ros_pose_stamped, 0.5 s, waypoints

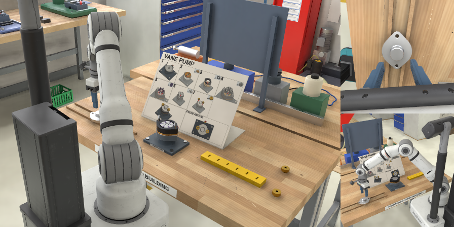R 348 519 941, 0 -1 -100, 96 29 0, 52. Base. Camera -474 -720 1675, 63 62 -47, 72 -70 3
pose: {position: {x: 0.3483, y: 0.5195, z: 0.9411}, orientation: {x: 0.597, y: 0.802, z: -0.002, w: 0.003}}
gripper: {position: 0.0519}
base: {forward: 0.0000, left: 0.0000, turn_left: 0.000}

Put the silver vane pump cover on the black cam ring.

pose: {position: {x: 0.3469, y: 0.5280, z: 0.8894}, orientation: {x: 0.636, y: 0.772, z: 0.002, w: -0.004}}
base: {forward: 0.0001, left: 0.0000, turn_left: 0.000}
